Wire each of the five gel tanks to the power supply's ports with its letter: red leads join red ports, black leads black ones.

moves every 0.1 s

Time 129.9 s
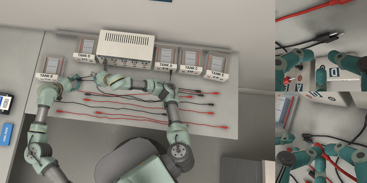C575 R439786350440571537568570478006t500493646i513507645m490505646e540769322 L409794346534577555406532513026t500521647i519490647m482490646e390746243

R500439489511527498500t500509495i488493493m514493492 L461477465
R501439489511527498500t500510495i487493493m515493491e454472506 L473484474500500500500i499500500
R503438489511526498500e450471503
R506438491512526498500
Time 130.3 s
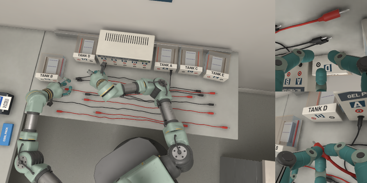C575 R440766347456566561561572466005t500494645i513507645m490505646e528761324 L399789337534577555406532513026t500521647i518490647m482490646e382744234

R509444495512526498500e457462502 L499497497
R512469502513526498500e469474500
R514499510512526498500
R513528514512526498500t500507496i489494494m512494493
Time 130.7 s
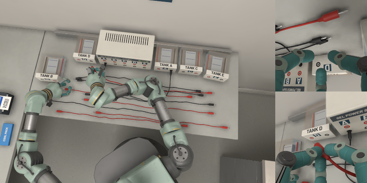C575 R444758348476558578553575460005t500494645i513507645m490505646e517753324 L399789337534577555406532513025t500521647i518490647m482490646e382744234

R510545515512526498500t500505497i491495496m510495495
R507553514512526498500
R506556513512526498500t500506497
R505556514511526498500
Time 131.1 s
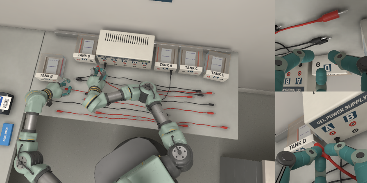C575 R446771353497550587544578457006t500493646i513507646m490505646e512762319 L399789337534577555406532513025t500521647i518490647m482490646e382744234

R504556516511525497500
R504552519510523498500
R504546520509519498500
R504531516507513499500t500507496i489495494m512494493
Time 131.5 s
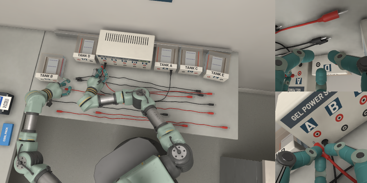C575 R447788359521540589535582455006t500493646i513507646m490505646e505767312 L399789337534577555406532513025t500521647i518490647m482490646e382744234

Rt500508495i488494493m513493492
Rt500510495i486493492m515493491
Rt500506497i491496495m510495494
R502499499
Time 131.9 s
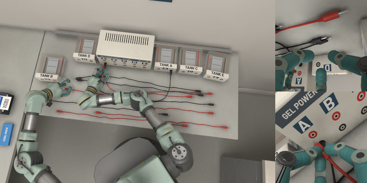C575 R448792361526536589533584456005t500494646i513507646m490504646e503767311 L399789337534577555406532513025t500521647i518490647m482490646e382744234

hold
Ri491495495
hold
R503498499 L502499500
L503499500
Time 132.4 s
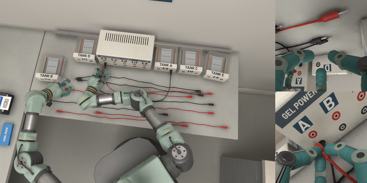C575 R448792361526537589533584456006t500493646i513507646m490505646e503767311 L399789337534577555406532513025t500521647i518490647m482490646e382744234

hold
R503499499
hold
hold
hold
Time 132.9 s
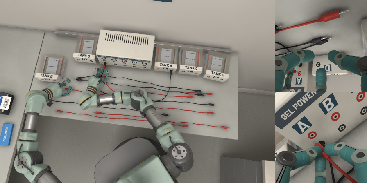C575 R448792362526537589533584456006t500493646i513507646m490505646e503767311 L399789337534577555406532513025t500521647i518490647m482490646e382744234

R500497502499506500500
R499496505499511500500
R498495507499516500500
R498495507499517500500m511496495 L501498499
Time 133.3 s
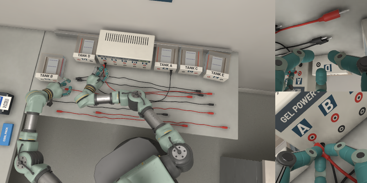C575 R448792363532537587530583454006t500493646i513507646m490505646e498766309 L399789337534577554406532513025t500521647i518490647m482490646e382744234

R499496506499513500500
R501497506
R502498506
R504498506
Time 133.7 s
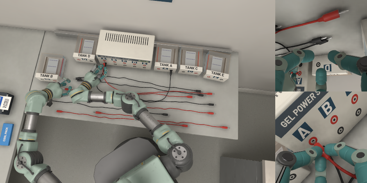C575 R447791365543538582524583449006t500494646i513507646m490505646e492762306 L399789337534577555406532513025t500521647i518490647m482490646e382744234

R503498506
R503498506
R503498507
R504498507i488494494m512494493
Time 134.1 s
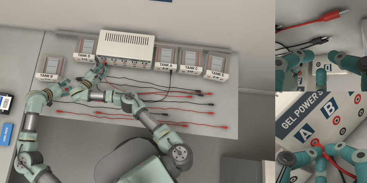C575 R447791367543538582524583449006t500494645i513507646m490505646e491761306 L399789337534577555406532513025t500521647i518490647m482490646e382744234

Rt500507496i487493493m513493492
Rt500508496i485493492m515492491
hold
hold
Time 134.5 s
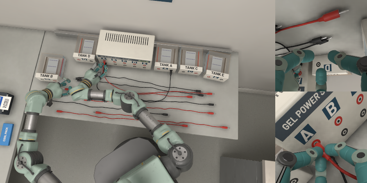C575 R447791368543538582524583449005t500495645i513508646m490505646e491760307 L399789337534577555406532513025t500521647i518490647m482490646e382744234

Rt500505497i489494494m511494494
Rt500502499i496498498m504498498
R504499500t500499500i501500500m499500500
R504499499500499500500t500498500i502501500m498501500
R504499496501495500500t500496500i502501500m498501500
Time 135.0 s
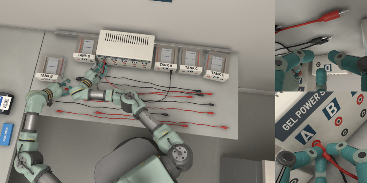C575 R448791368543538582524583449008t500494645i514509646m489506647e491760307 L399789337534577555406532513025t500521647i518490647m482490646e382744234

R505499492501489500500t500499500i499500500m501500500e523507513
R505499488501485500500t500501500
R504498486500483500500t500499501i498499501m504498500
R503498488500487500500i497498501m501500500
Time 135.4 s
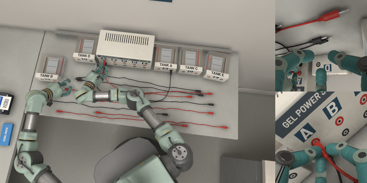C575 R448791366532537587530583453009t500492646i514509646m488506647e499763311 L399789337534577554406532513025t500521647i518490647m482490646e382743234

Ri497497500
R502499496i496497500
R502499499t500503499i494496497m506496497
R502499502t500514492i483490488m519489487
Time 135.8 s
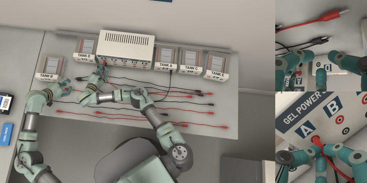C575 R448791365527537589533583455005t500491646i510506646m490505646e503764313 L399789337534577555406532513025t500521647i518490647m482490646e382743234

R503498503t500502499i496498498m504498498
R504498505t500507496i488494494m511494493
R505498506t500503498i493496497m507496496
R505498508t500504498i492496496m508496496
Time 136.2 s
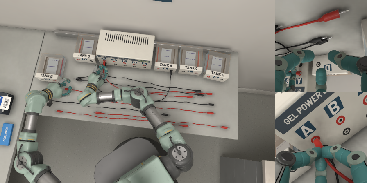C575 R448791365526537589533583455000t500495644i506504644m493504645e503764313 L399789337534577555406532513025t500521647i518490647m482490646e382743234

R506498509t500502499i495497497m506497497
R506498509t500501500i497498498m504498498
R506499509
Rt500501500
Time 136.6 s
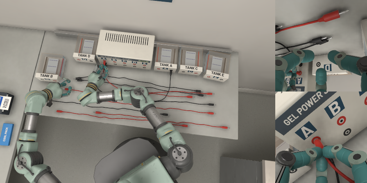C575 R448791366526538589533583455000t500495644i508506645m492506645e503763314 L399789337534577555406532513025t500521647i518490647m482490646e382744234

R505498508
hold
hold
hold
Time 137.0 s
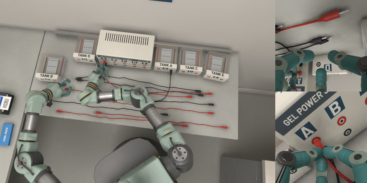C575 R448791366526538589533583455001t500495644i508507644m492506646e503763314 L399789337534577555406532513025t500521647i518490647m482490646e382744234

R506497508
R506496509
R506497509
hold
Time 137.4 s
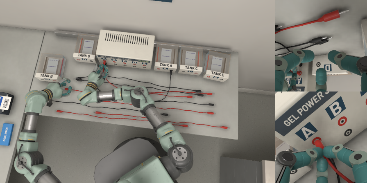C575 R448791367526538589533583455001t500496644i508507645m492507645e503762314 L399789337534577555406532513025t500521647i518490647m482490646e383744234

R507499508i493494497m506494497
R508499507t500502499i492494496m507493496
R509499507t500503498i491493495m509493495
R508498506
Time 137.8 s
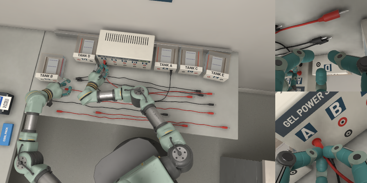C575 R448791367526538589533583455001t500495644i508506645m492506645e504762314 L399789337534577555406532513025t500521647i518490647m482490646e382743234

R507498506t500505498i490493494m511492494
R505498506t500506497i489492493m512492493
Ri488492492m513492492
Rt500507496i487491492m514491492
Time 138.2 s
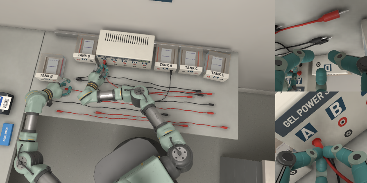C575 R448791367526538589533583455000t500496644i508506645m492506645e504762314 L399789337534577555406532513025t500521647i518490647m482490646e382743234

Rt500508496i486490491m515490491
Rt500508495i485490490m516490490
Rt500509495i484489489m517489489
hold
hold
R506498506
R506498507t500508495i485490490m516490490
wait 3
R504498501
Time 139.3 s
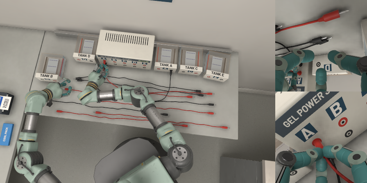C575 R448791367526538589533583455000t500496643i508506645m492506645e504762314 L399789337534577555406532513025t500521647i518490647m482490646e382743234

R502498496500500500500t500502498i491493493m510493493
R501497492t500492502i501500499m499500499
R500495489499500501500t500485503i509505501m491505501
R500488487496500503500t500486503i511506502m490506502 L505497497503504504500
